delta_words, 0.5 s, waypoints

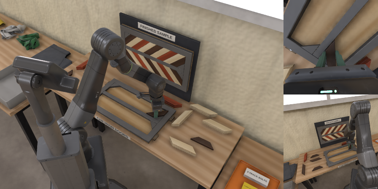R 65 1089 951, 0 100 0, -15 0 99, 30. Base. Camera 1124, -1 70 71, 100 1 0

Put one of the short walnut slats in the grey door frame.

R down 2 open 15 B500500500
